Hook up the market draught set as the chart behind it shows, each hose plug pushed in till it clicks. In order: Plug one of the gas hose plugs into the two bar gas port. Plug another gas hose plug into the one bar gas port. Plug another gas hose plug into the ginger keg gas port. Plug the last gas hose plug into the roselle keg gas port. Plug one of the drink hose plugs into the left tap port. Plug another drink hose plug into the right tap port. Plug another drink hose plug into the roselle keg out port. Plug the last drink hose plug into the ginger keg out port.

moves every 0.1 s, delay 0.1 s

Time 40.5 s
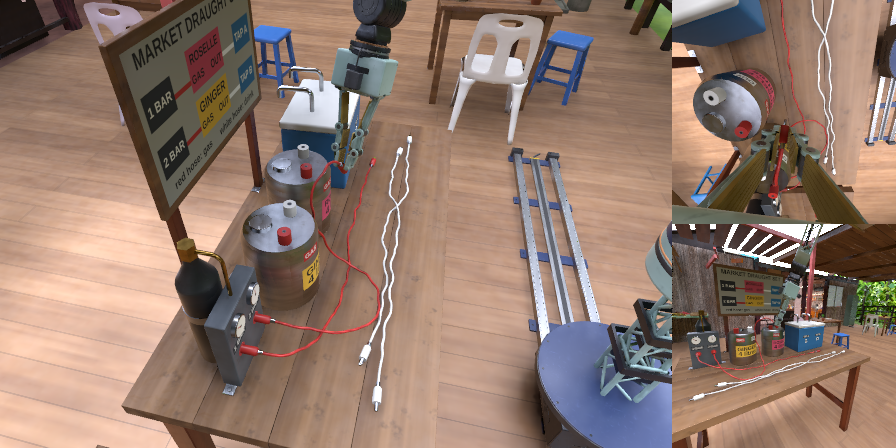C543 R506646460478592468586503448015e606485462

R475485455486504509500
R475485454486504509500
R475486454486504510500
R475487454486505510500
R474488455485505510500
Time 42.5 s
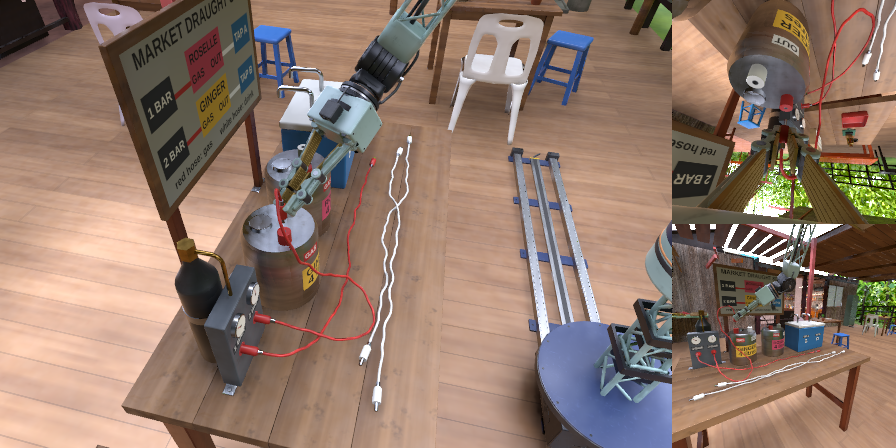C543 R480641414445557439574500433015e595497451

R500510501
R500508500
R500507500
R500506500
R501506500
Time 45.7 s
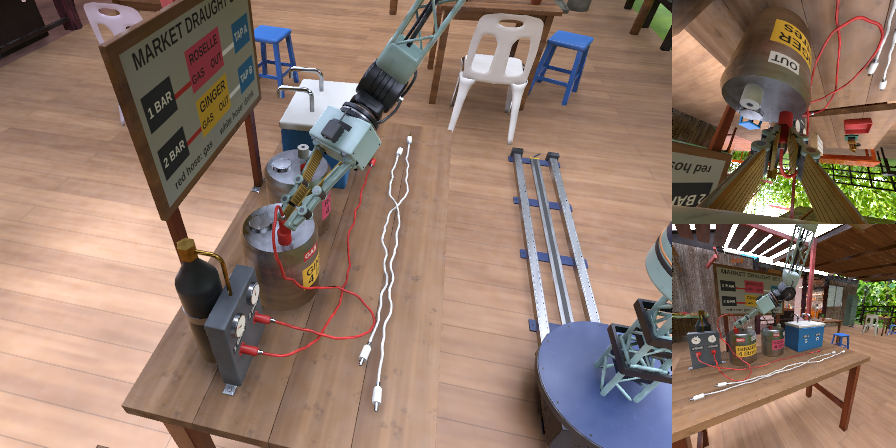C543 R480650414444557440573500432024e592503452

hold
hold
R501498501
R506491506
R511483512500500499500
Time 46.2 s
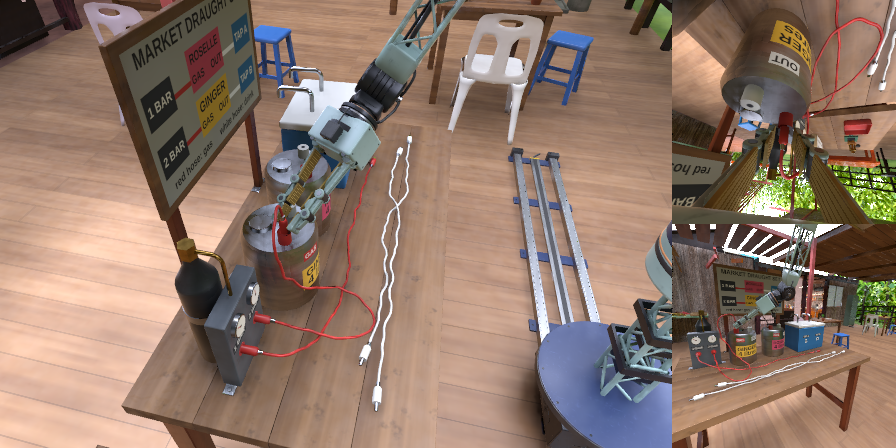C543 R481648415444558440574501432034e593501452

R516477520502499498500
R520477526505498496500
R524486534509496493500
R525497541513495491500
R525506545515495489500
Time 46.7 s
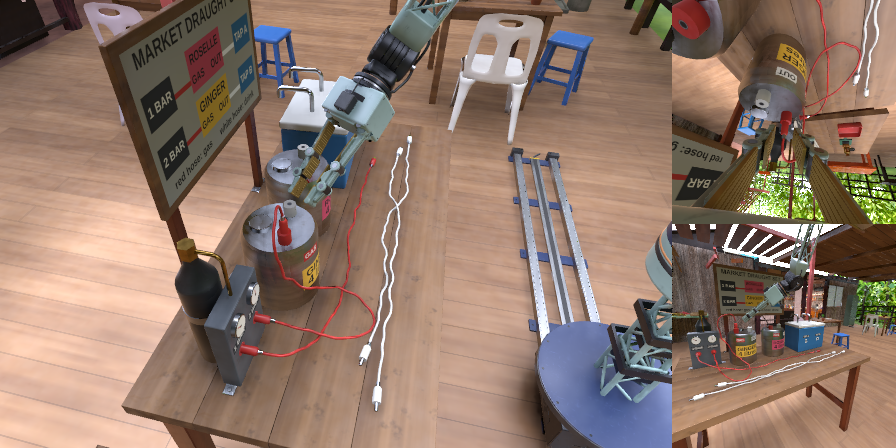C543 R492640431451569446576503435034e603488458

R525510545515496489500
R525513546516497490500
R524516546516497490500
R524516545516497490500
R524518546516497491500
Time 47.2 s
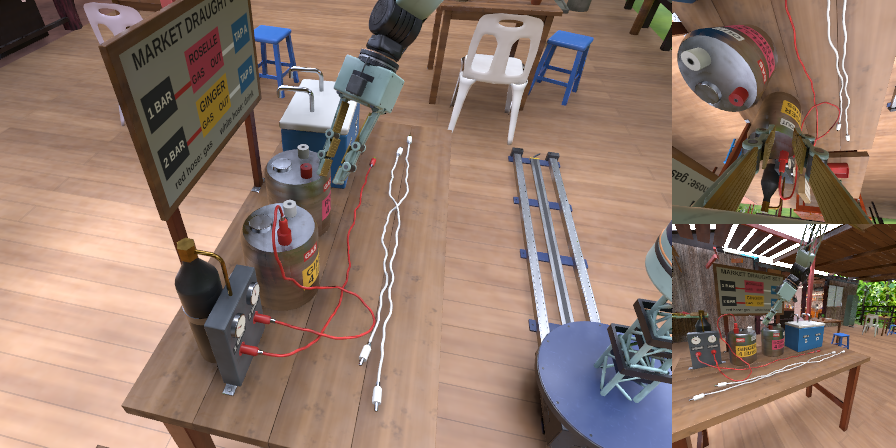C543 R506647456467587464581506442034e607484463

R524519545516497491500
R523519545516497491500
R522519545516498491500
R522520545516498492500
R523520545516497492500
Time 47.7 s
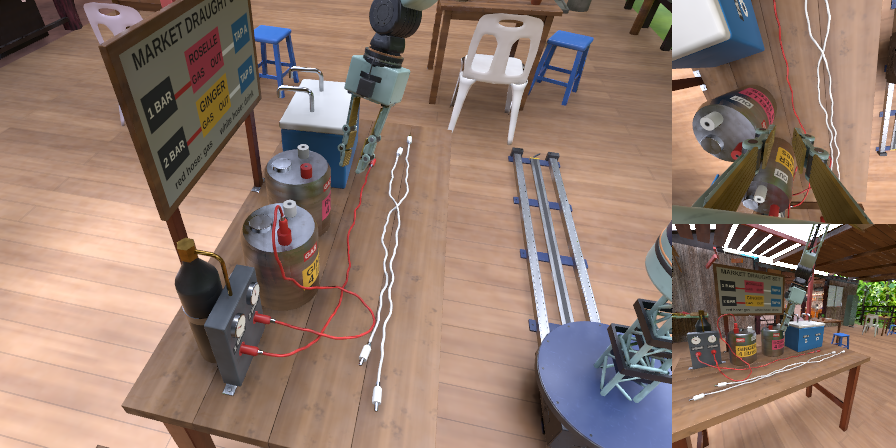C543 R517656478480596483585509448034e607485467

R522520545516497493500
R521520545516498493500
R520520545516498493500
R518521546516497493500
R518521547516497493500
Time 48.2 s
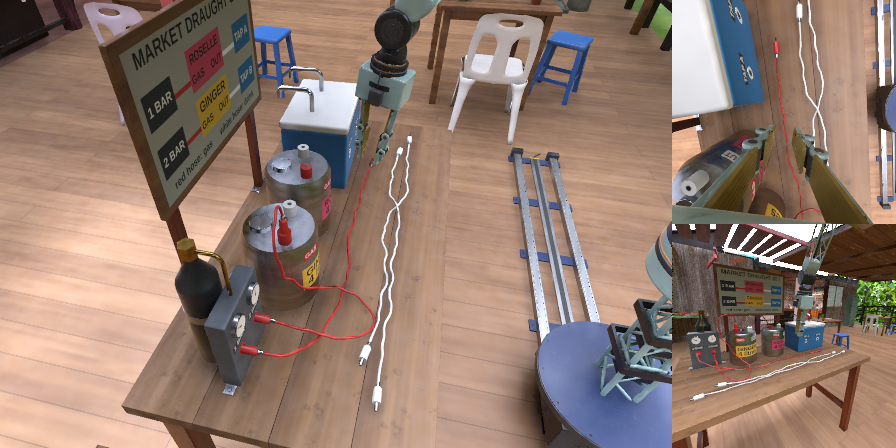C543 R529667503491599507589511455034e605491472

R516520547516498494500
R514521547516497495500
R512521547517497495500
R510522548518497495500
R505522547518496495500
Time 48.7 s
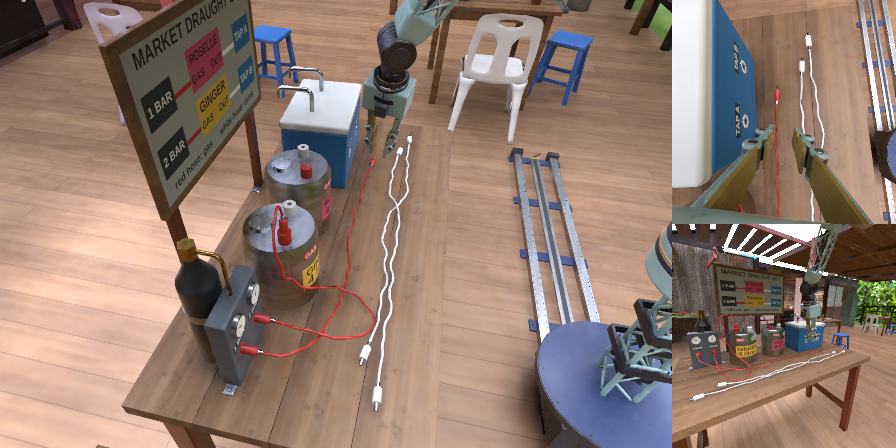C543 R537678529499595531592513464034e600503478

R501522546519496495500
R497519538518497496500
R493516528516497497500
R492510518512497498500
R493507510508498499500
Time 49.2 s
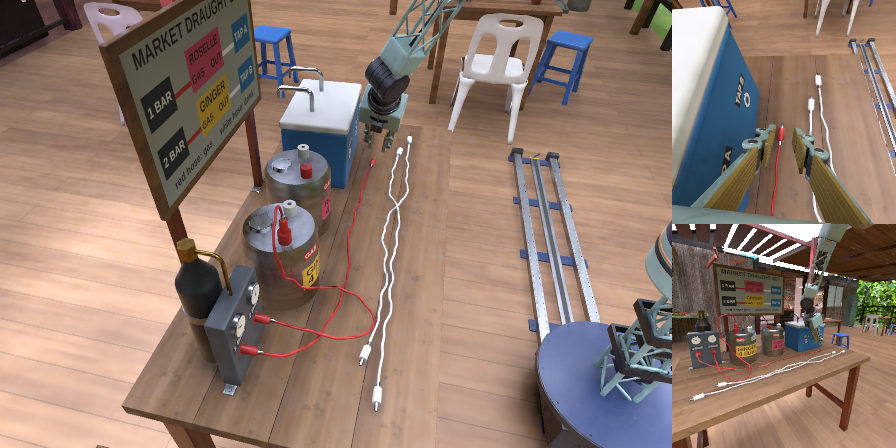C543 R536689550504584555596513473034e592519480

R497503504
hold
R499500500502500500500
hold
hold
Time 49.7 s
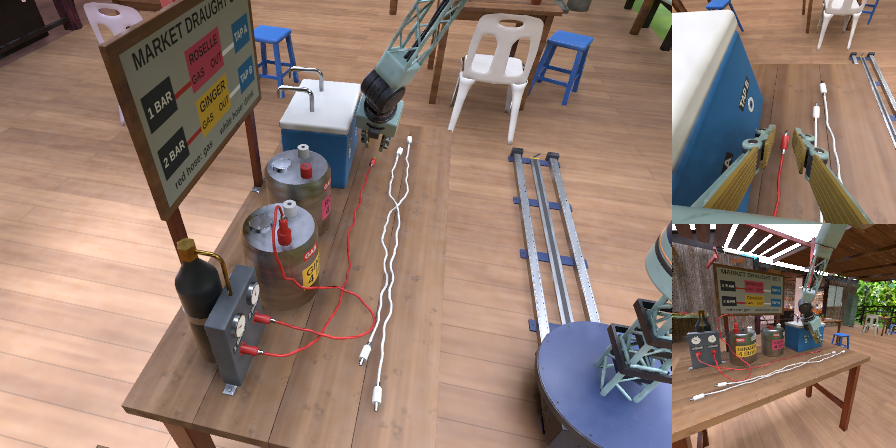C543 R536690551504581558596514474034e591521479

R500511500500501500500
R499522500500502500500
R498530501
R499529500501502501500
R500524500
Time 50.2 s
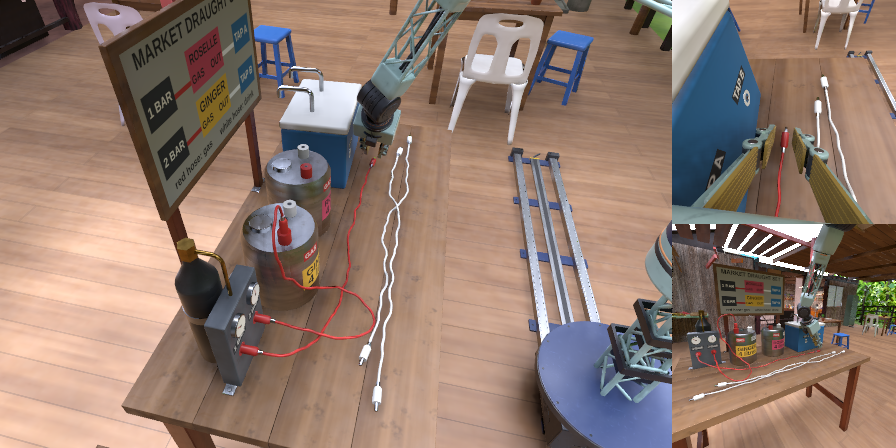C543 R535699551506581558595513472034e587532479

R500516500
R501508500
R499504500
hold
hold
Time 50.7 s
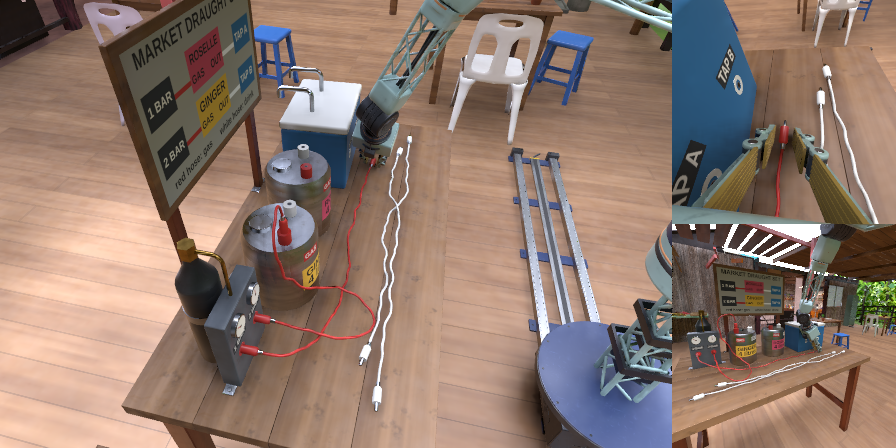C543 R535706551506581559595514471034e586536480

R500500500499500500466
hold
hold
hold
R500500500
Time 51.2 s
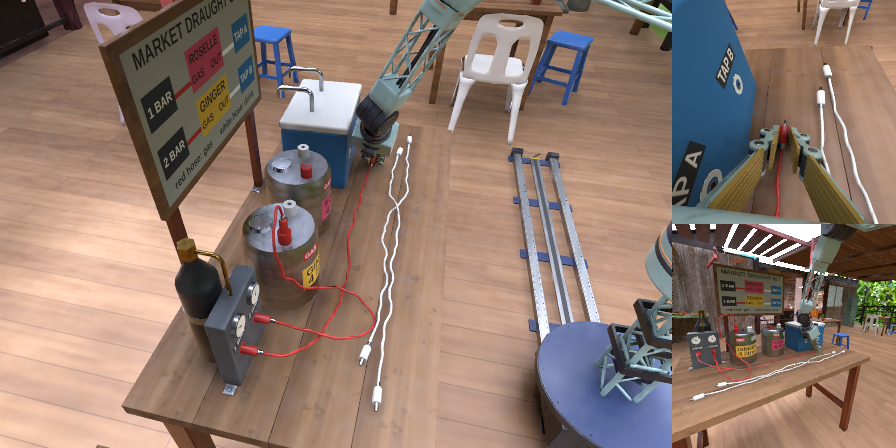C543 R535706551506581558595514471016e586536480

hold
hold
hold
R500489500
R501476499
R505465494496501501500
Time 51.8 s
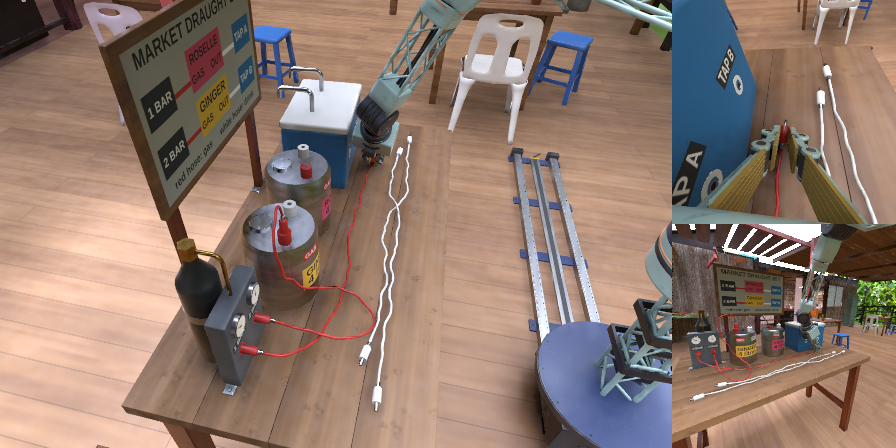C543 R535703551505581558595514472015e588531479

R508463488491502502500
R508461480486504503500
R505461473483505504500
R501463469482505504500
R497466469482505505500
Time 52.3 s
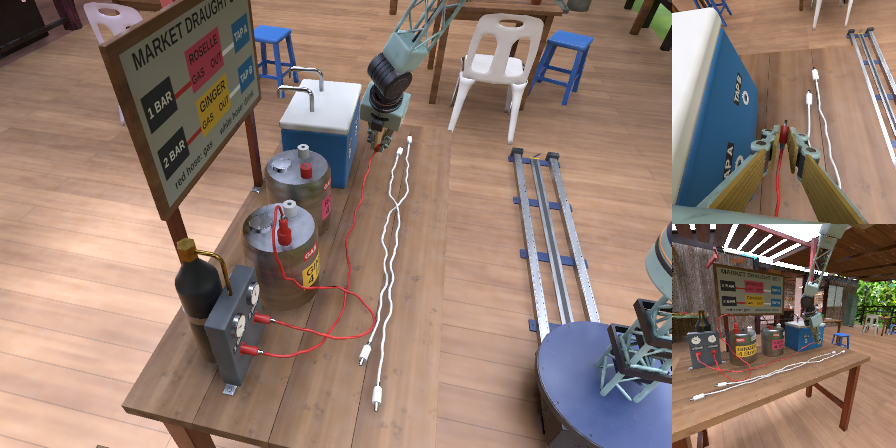C543 R538680539500592540592515463015e599505479

R493468469482504505500
R490469469482504505500
R488469467482504505500
R486469466482503506500
R483470466482503507500
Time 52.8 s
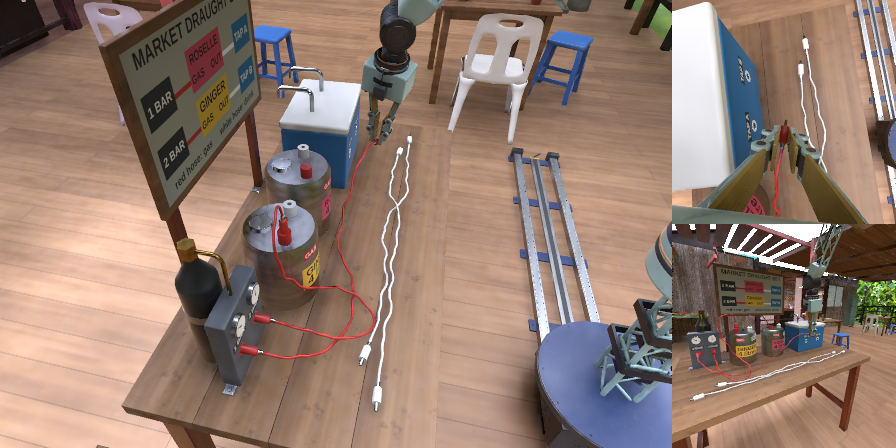C543 R533662521493599513587513453015e609489478

R480472465481503508500
R476474464480503509500
R472476465480503509500
R470477467481503510500
R468479468481502511500
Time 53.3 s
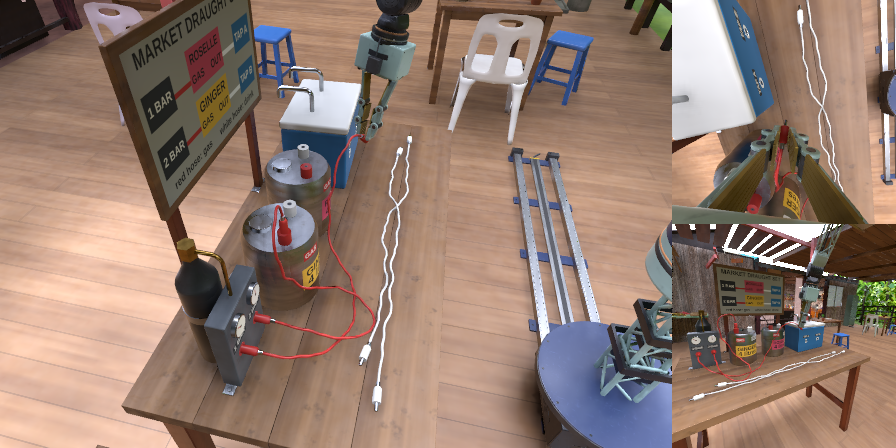C543 R519648502479597485582509443015e613483479

R468481468481502511500
R468482469481502511500
R468484470481502512500
R469485471481503513500
R470486472481503513500
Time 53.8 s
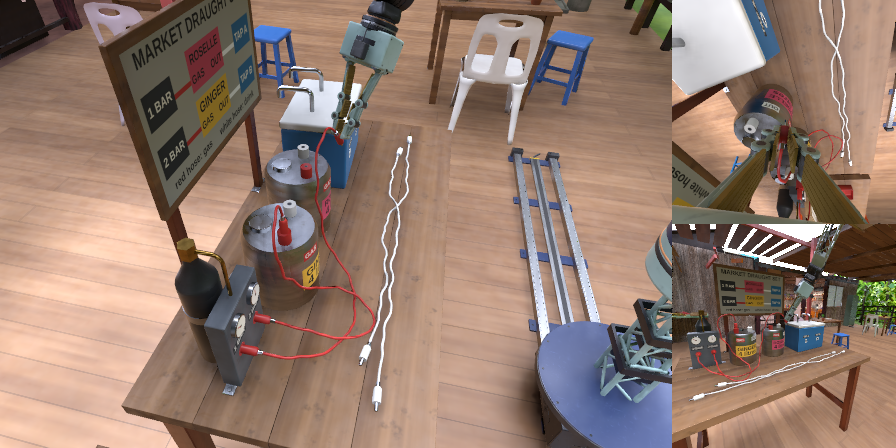C543 R503639485462583459578505437015e612487482

R473488475482503512500
R476490478483503512500
R480494483484503511500
R486497488487502509500
R491498494491501506500
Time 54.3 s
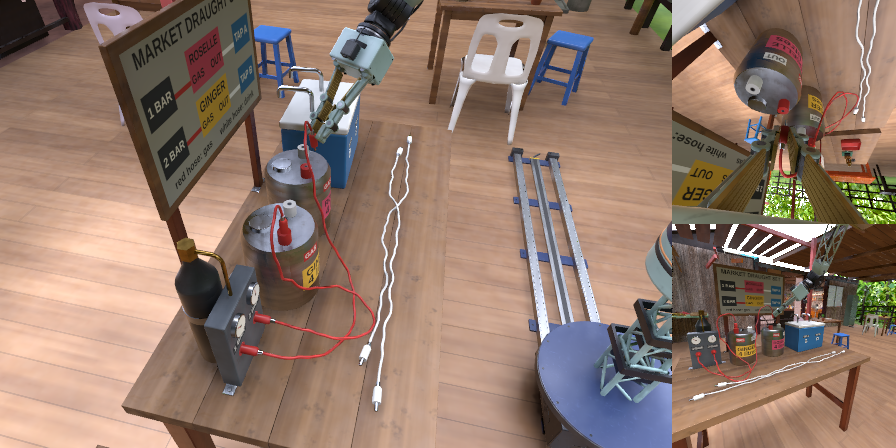C543 R491634474447562442574501433015e608496486

R495499497494501504500
hold
hold
hold
hold
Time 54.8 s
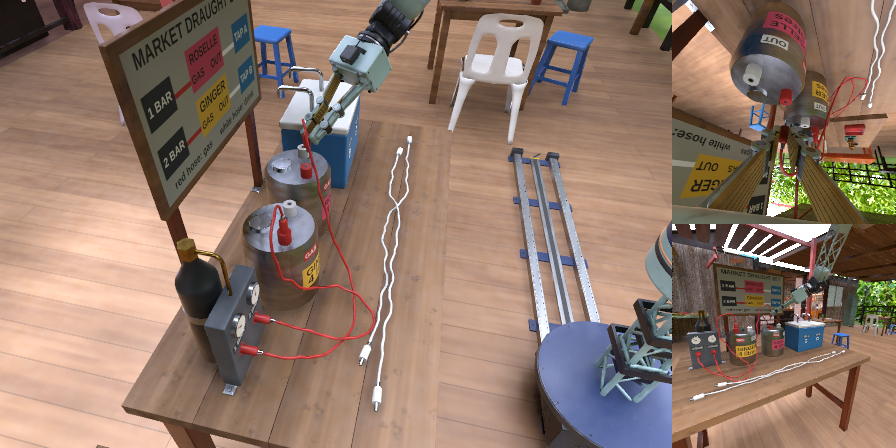C543 R490634473444557439574500432015e607498488

R499508500
R497516502
R496519502
R498516502
R500511501
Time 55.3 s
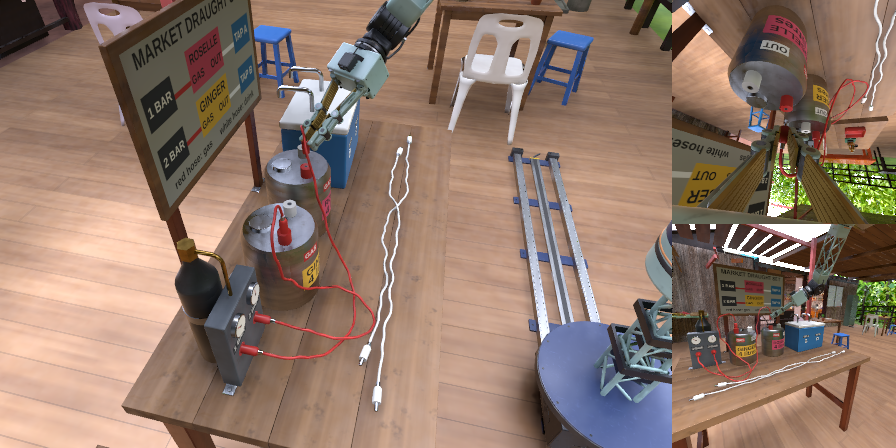C543 R489640474445557439574499433015e604504490

R500510500
R500509500
R500507500
R500505500
R500505500
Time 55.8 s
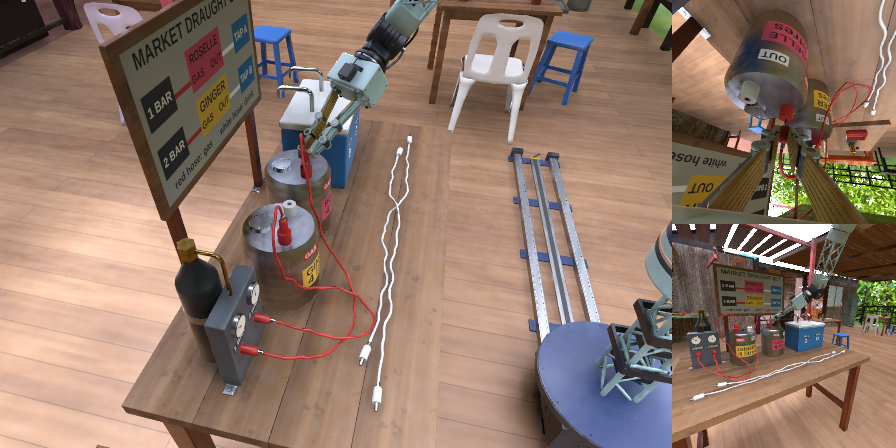C543 R489645474445557439574500432015e603507490

R500506500
R500507499
R500506499
R500507499
R500506499
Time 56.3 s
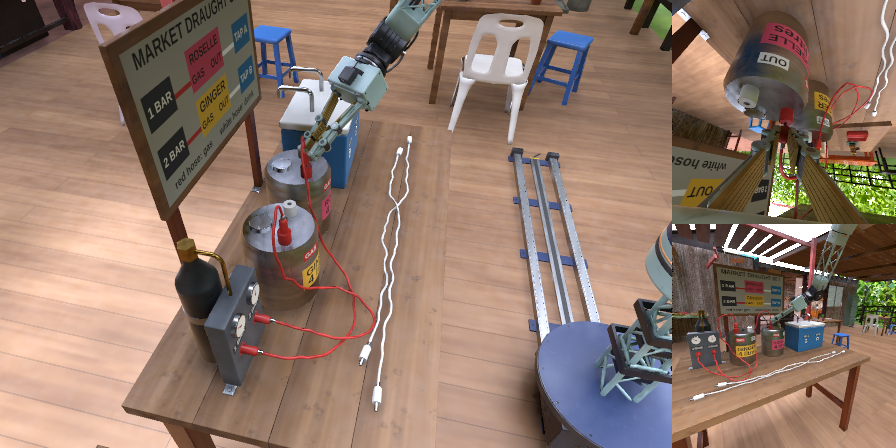C543 R489647474444557439574500432015e602509491

hold
hold
R500505500502500498500
R500508500
R500510500502500498500
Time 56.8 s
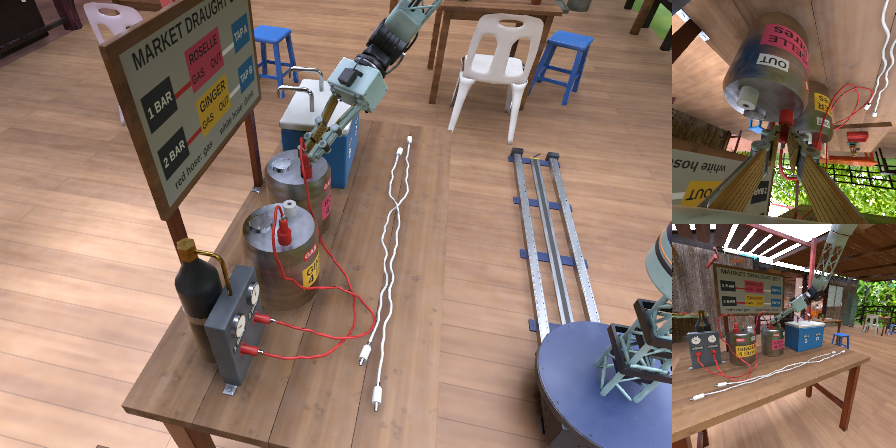C543 R489648474445558440574500432015e602509490

R500512500502500498500
R500513500
R500512499
hold
hold
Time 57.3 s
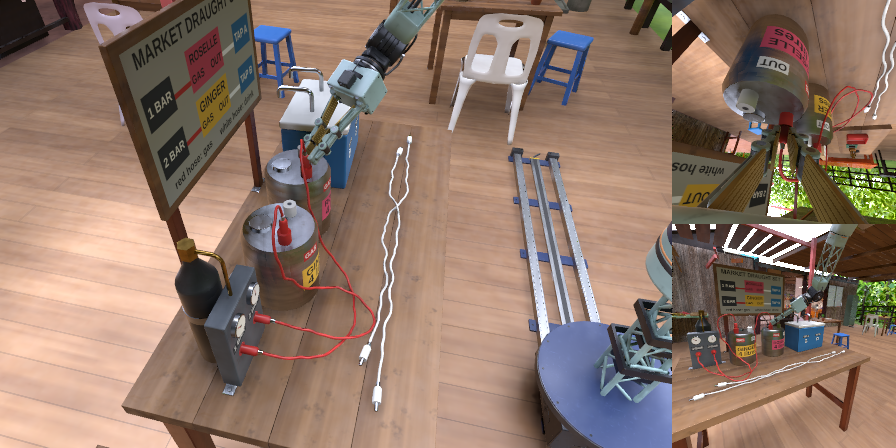C543 R489649474444557440574501432015e602510491

R500506500501500498500
R500503500500500499500
R500502500
hold
hold
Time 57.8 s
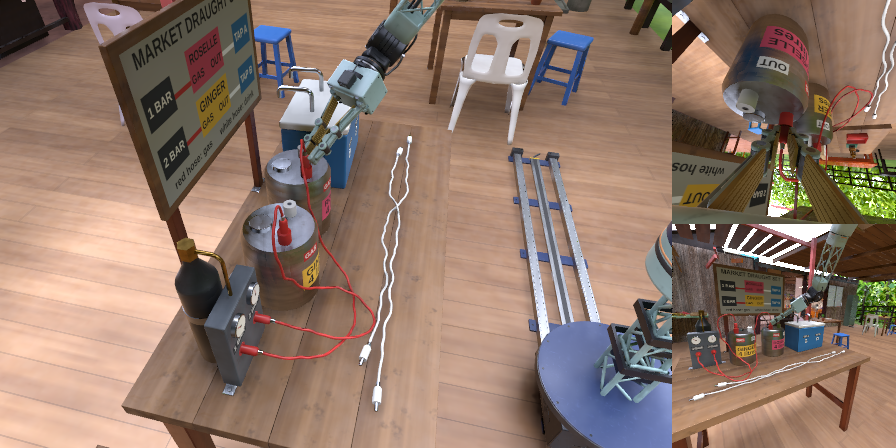C543 R489649474445558440574500433015e602509491

R500502500500500500519
hold
hold
hold
R503495503
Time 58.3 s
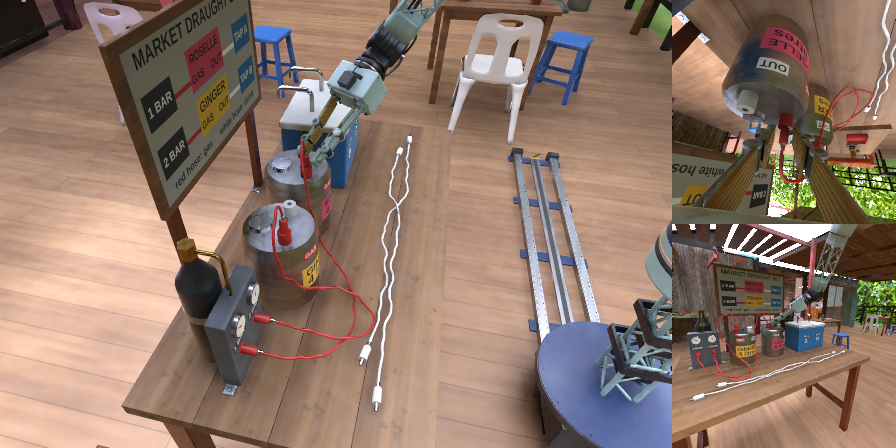C543 R489650474445558440574500433034e602510491

R508487508
R515478515501500499500
R520475522503499497500
R525480527507497494500
R529490530511496490500
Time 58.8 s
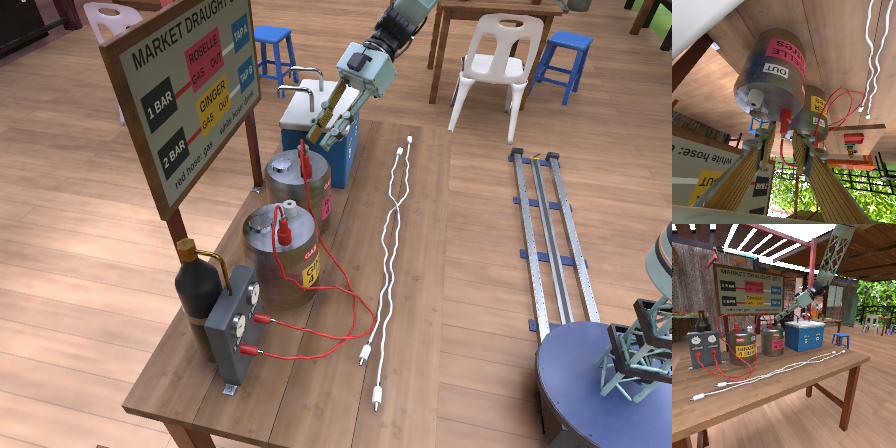C543 R497640483447562442574501433034e610498493

R531500532514495488500
R533505533516495488500
R533509534516495487500
R533511535517496487500
R532515537517496487500
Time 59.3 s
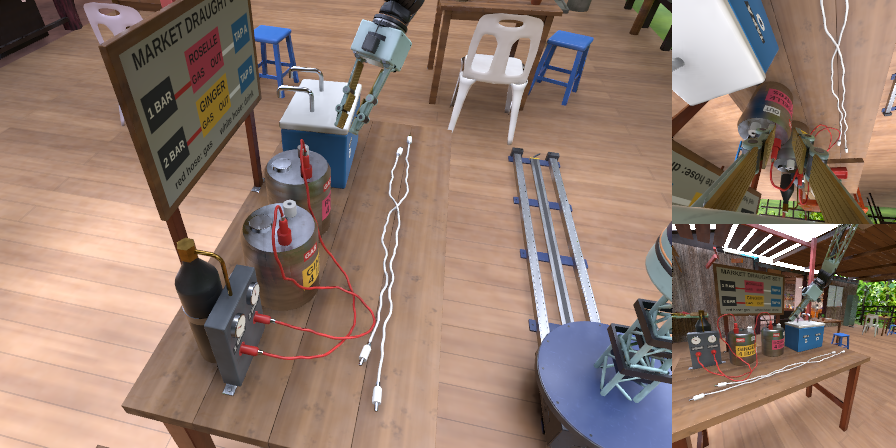C543 R517643504467586461580503440034e617489493

R532516537517496487500
R531519538518496488500
R529523538518496488500
R528525539518496488500
R526527540518496488500
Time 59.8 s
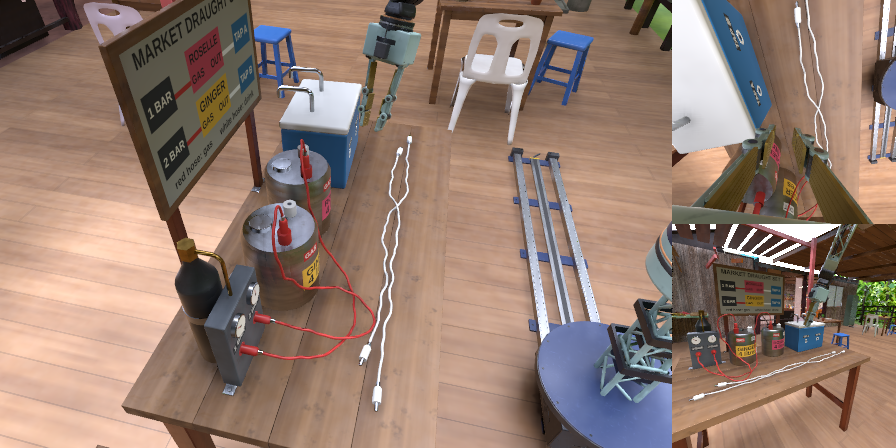C543 R533655525487598485585504448034e617489493

R525528541519496488500
R524529541520496488500
R523530540520496489500
R523529539519496490500
R523530539519496490500
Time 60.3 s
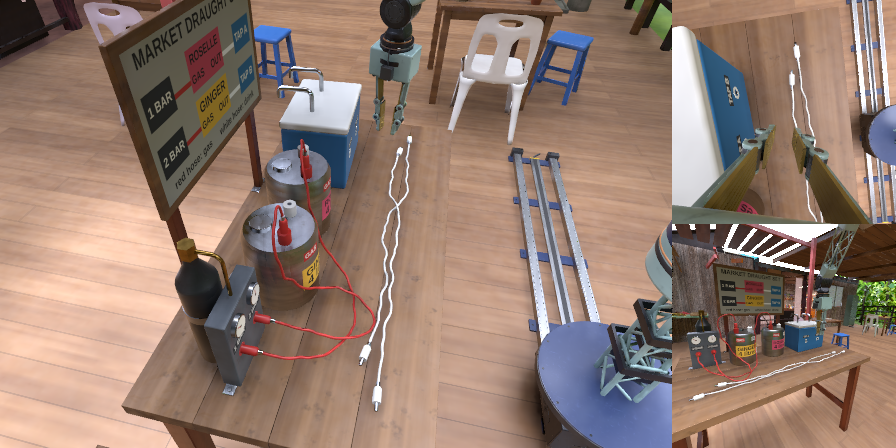C543 R546669545503599512589503455034e611498495

R522531539520495490500
R521530538520495490500
R519529536520495491500
R517527531519495492500
R513522523517496493500
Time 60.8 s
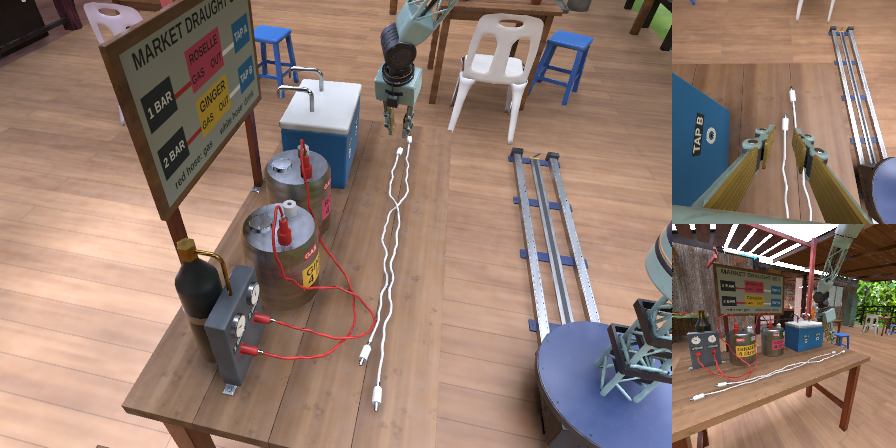C543 R558686566517589543593500464034e603513496

R509516515514497495500
R504511508510498496500
R502505504506498498500
hold
R501501500502500500500
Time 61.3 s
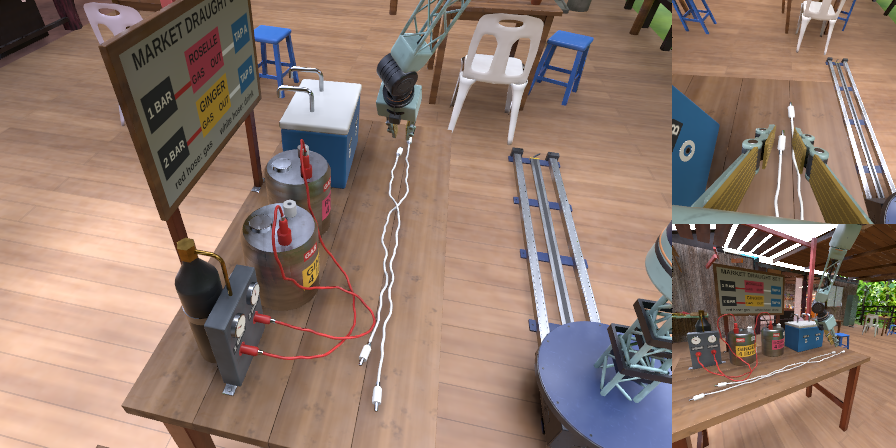C543 R560690569519583553594500467034e599520495

hold
hold
R500510499500499500492
R499522498
R499530499
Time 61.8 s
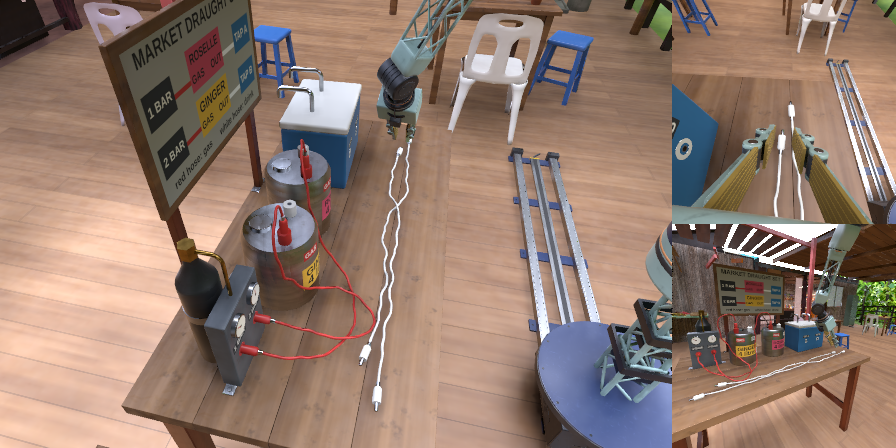C543 R559697569519582554595500467026e597524495

R499530498501499500500
R499523499
R500516499500499500500
R500508500
R500505500
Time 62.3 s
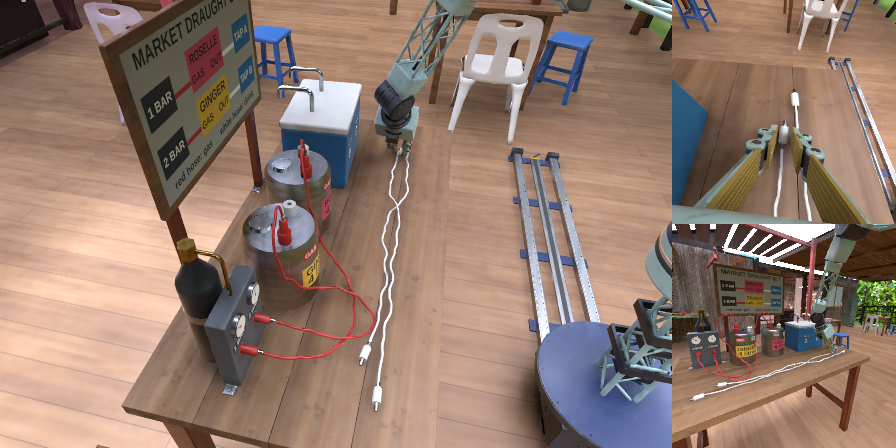C543 R559706568519582554595499468026e594534496

R500502500
hold
hold
R500500500500500500474
hold
hold
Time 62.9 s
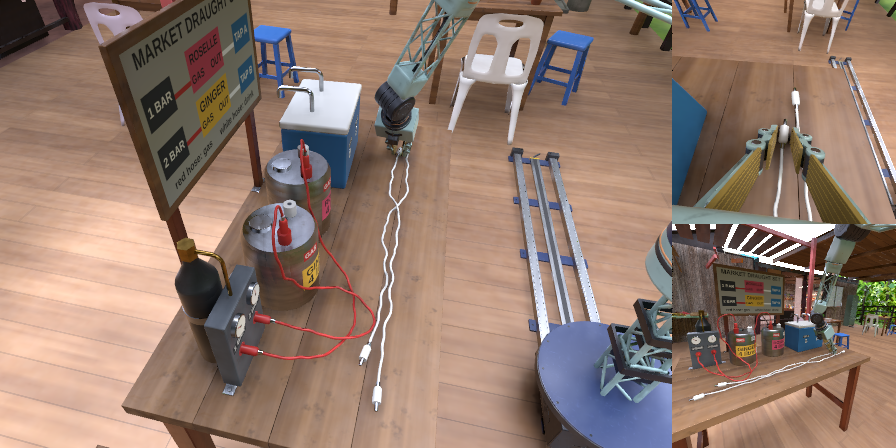C543 R559707568519582554595500468017e594534496

hold
hold
hold
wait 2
R500488500
R500476499500499500500
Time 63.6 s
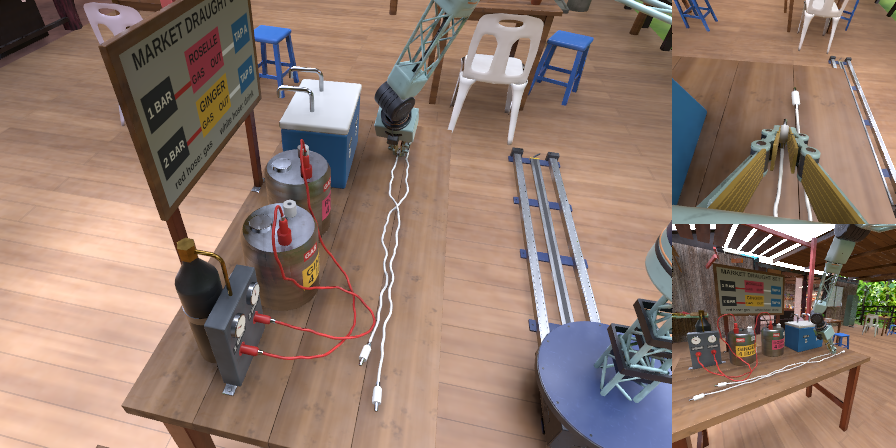C543 R559706568519582554595500468015e594532496

R499471497500495498500
R497476497502491496500
R496484494503488494500
R494489491504485492500
R492493489505484492500
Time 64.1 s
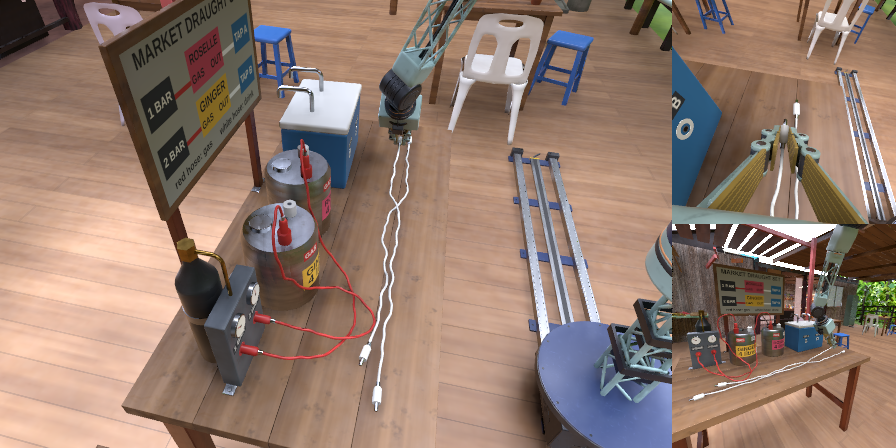C543 R557693566513579560599493488015e596522490

R492494488505484492500
R492495487505483493500
R492496486504483493500
R491496486504484493500
R491496486504484493500
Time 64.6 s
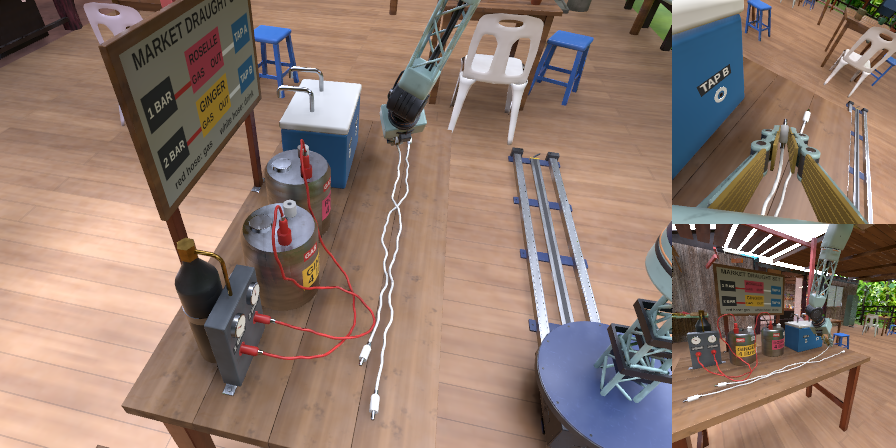C543 R553691558503572569596479518015e593521482

R491497486504483493500
R491497486504483493500
R491497485504483493500
R491497484504483493500
R492498485504484493500
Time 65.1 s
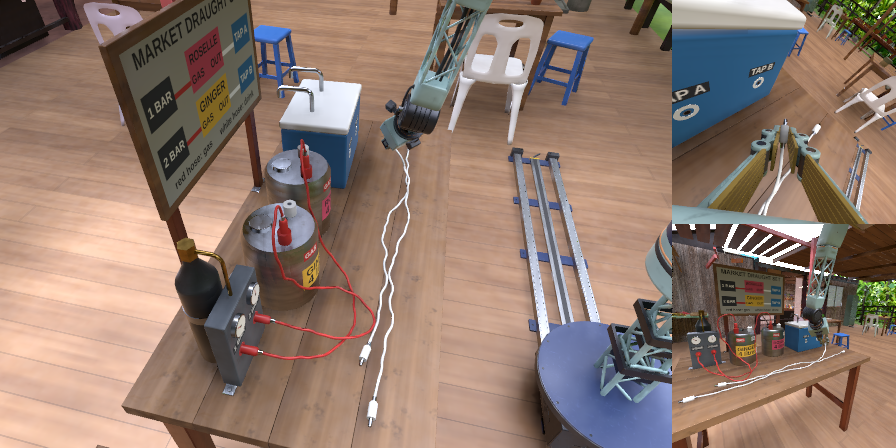C543 R548689550489567573581464546015e591519476

R492498486504484493500
R491498485503483494500
R491498485503483494500
R492498485504483493500
R491499486504483494500
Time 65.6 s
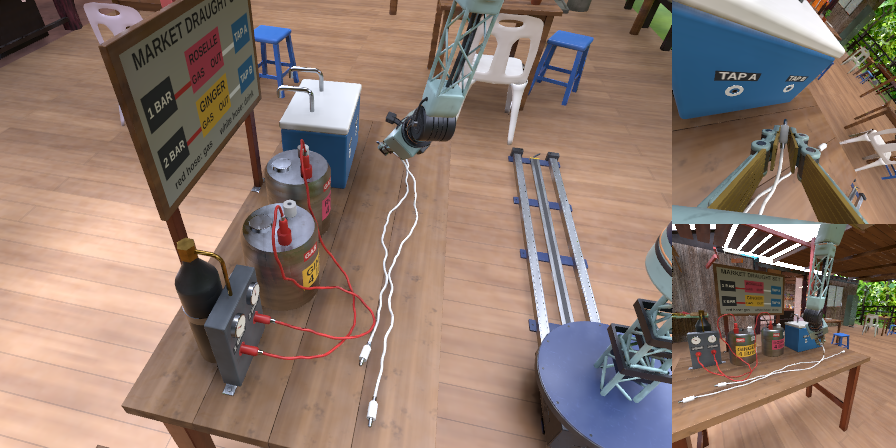C543 R543688542474564572558450565015e590518472

R492499486504483494500
R492498486503482494500
R492498486503482494500
R492499488503483494500
R493499491503485495500
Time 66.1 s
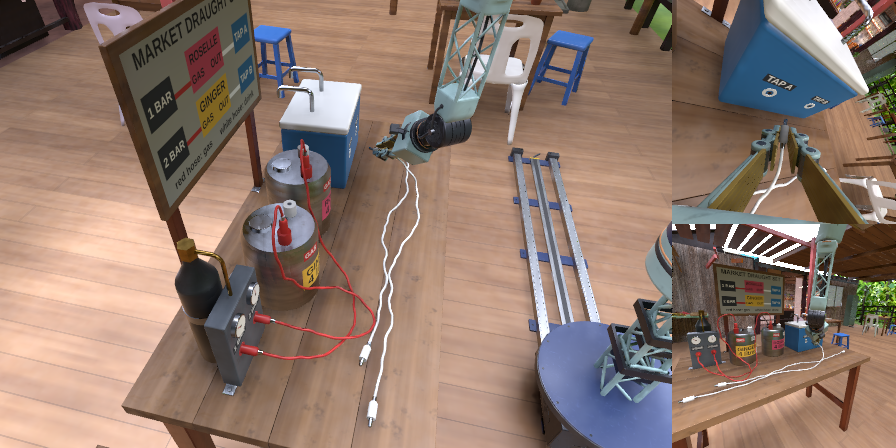C543 R539687534459563566527439575015e590517472

R495499494503488496500
R497499496502491498500
R497500498501495499500
R498500500500497499500
hold
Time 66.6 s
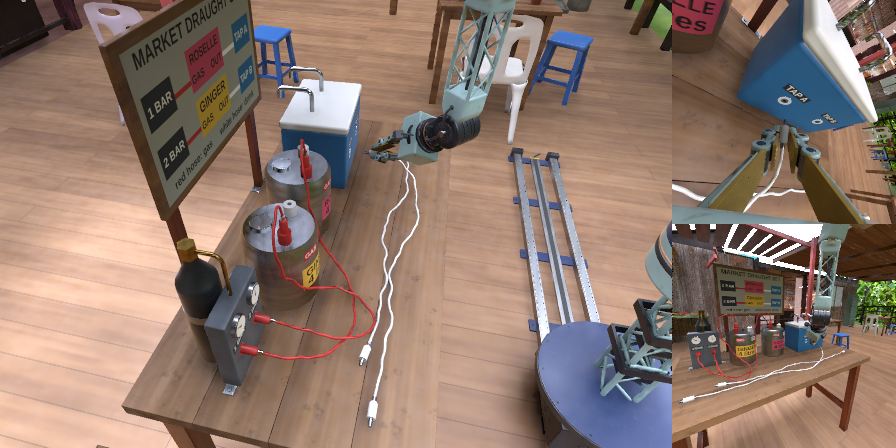C543 R537686532453562562514436575015e591517474

hold
hold
R492501500
R484502500
R482503500
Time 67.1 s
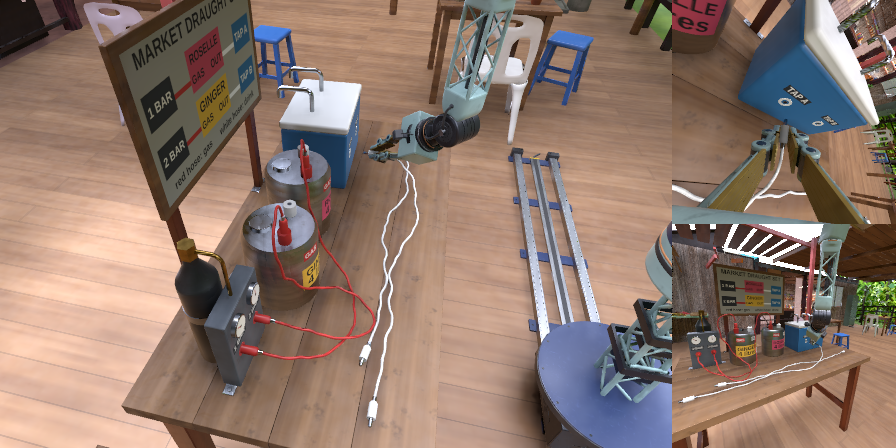C543 R534687532452563562513436576015e591517474

R485501500
R489501501
R491500502
R492499502
R493500501
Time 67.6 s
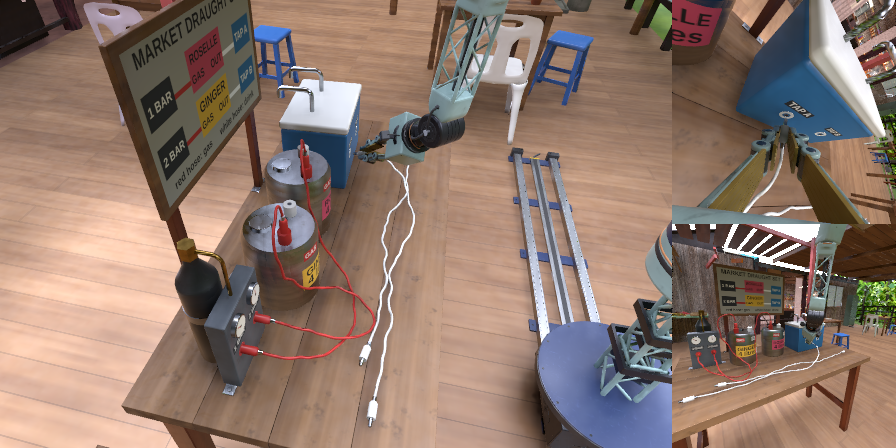C543 R527687533453563562513436575015e590519472

R494500501
R494500501
R495500501
R494500501
R494500501
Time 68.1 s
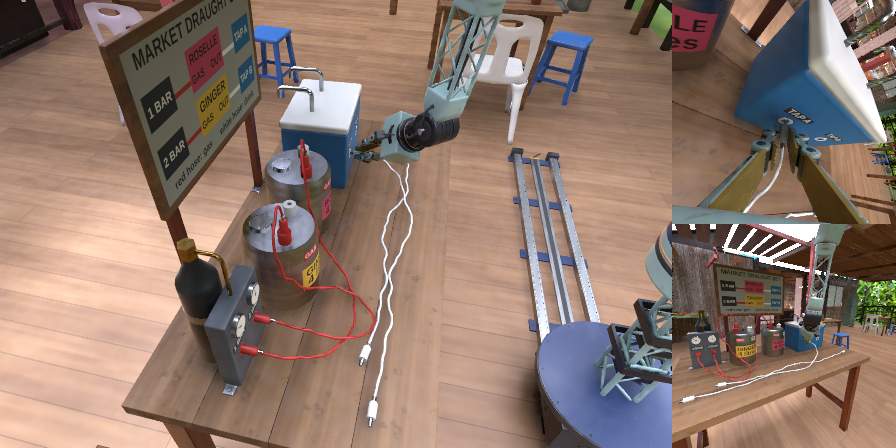C543 R524687533453563562513436575015e589519472

R493500502
hold
hold
R495500501500499502500
R492500502500498503500
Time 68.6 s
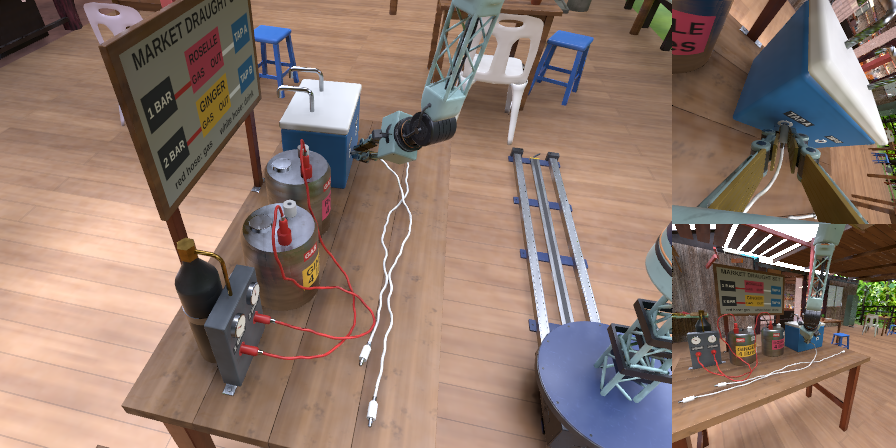C543 R523687533452563562514436576015e589520472

R490500502
R489499502501498502500
R488499503
R490499502
hold
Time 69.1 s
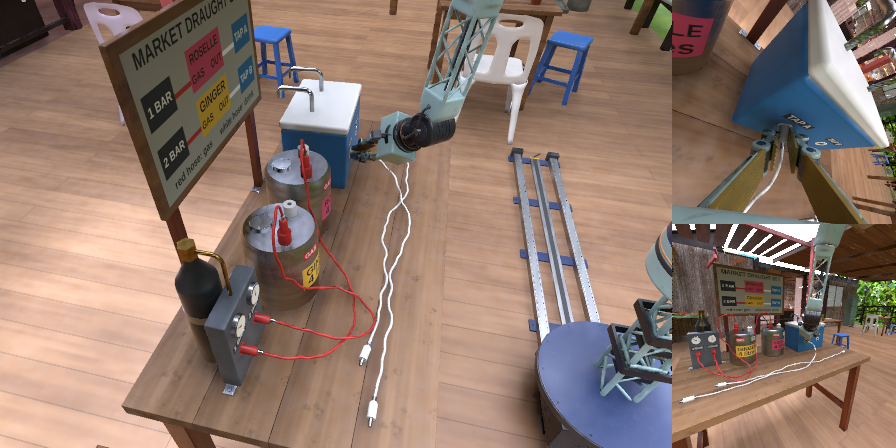C543 R522688534452562562514436575015e589521472

hold
R494499502500499501500
R497499501500500500500
R498499500
hold
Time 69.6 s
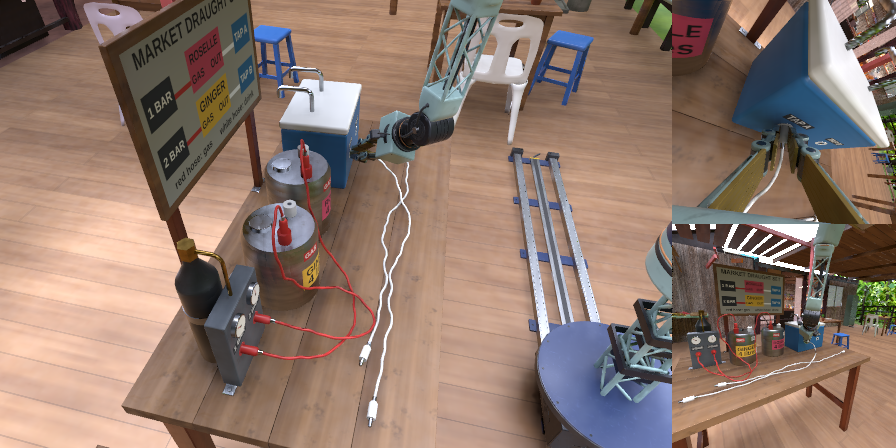C543 R522687533453563562514436575015e589520472

hold
hold
R498499500500500500519
R498500500
hold
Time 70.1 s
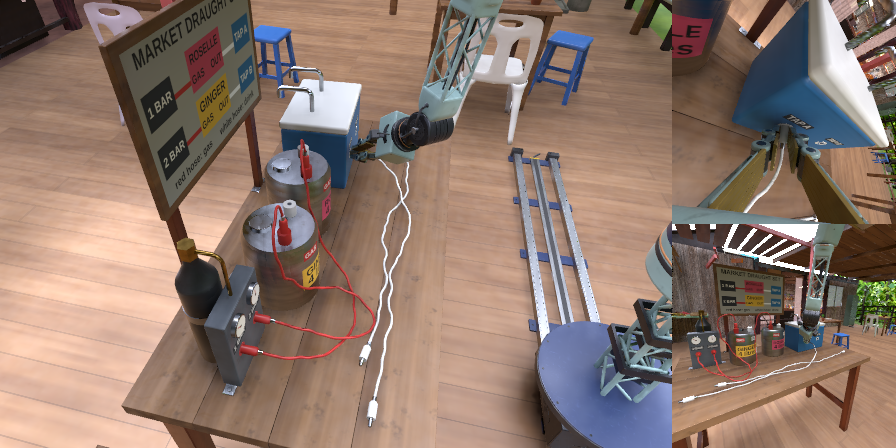C543 R522687533453563562514436575015e589520472

hold
hold
hold
R501499499
R508494494
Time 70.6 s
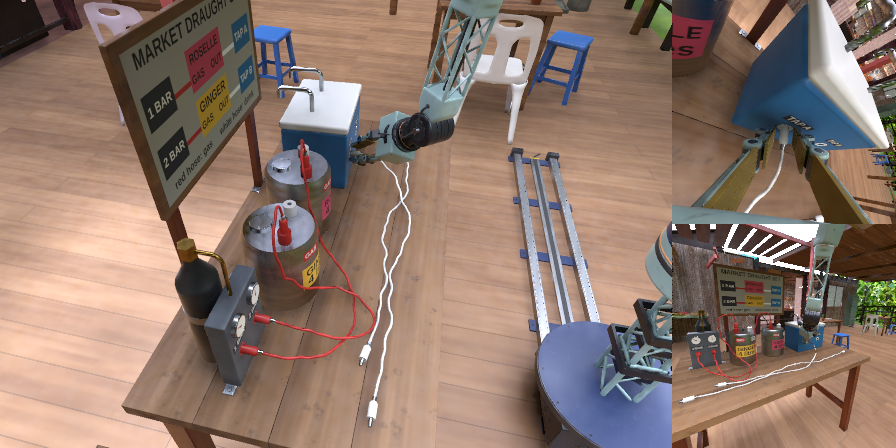C543 R521687533452562562514436575034e589520472

R516488488
R521483485499502501500
R523482486498506501500
R521483494497511503500
R519486504496515504500
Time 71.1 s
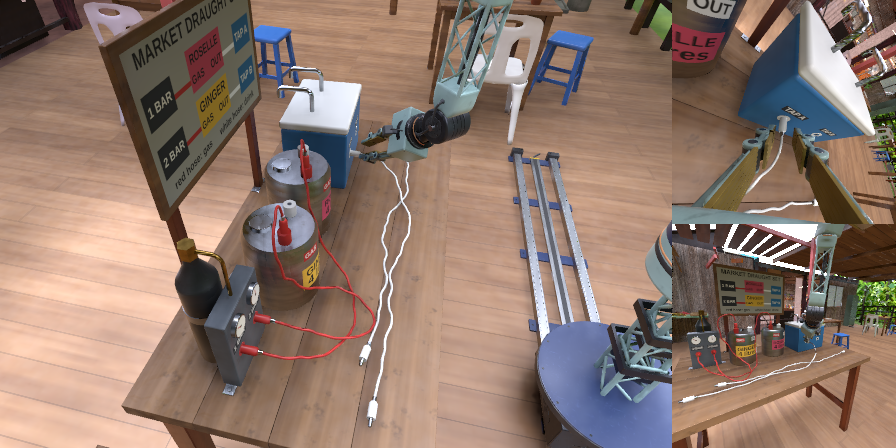C543 R531680527454563563519438576034e592510467

R518490514495517505500
R518493518495517505500
R517497521495517505500
R516500523495518505500
R516502526496518506500
